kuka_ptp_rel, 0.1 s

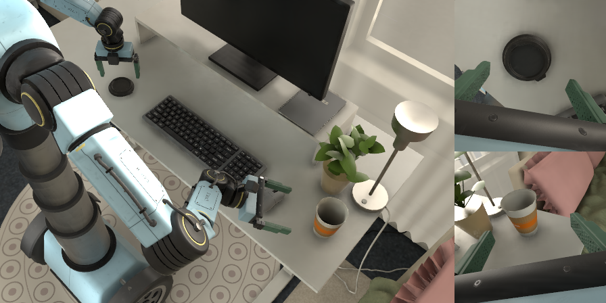R joints -8 60 -39 99 -31 -76 -60, 342 -559 138, 56 -76 -34, -80 -60 2, 110. L joints 58 37 -97 89 -117 65 -80, 403 193 72, -1 0 -100, 65 -76 0, 110. Torso joints 437. Camera -179 -781 1124, 45 37 -81, 67 -74 3

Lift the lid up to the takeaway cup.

; hold
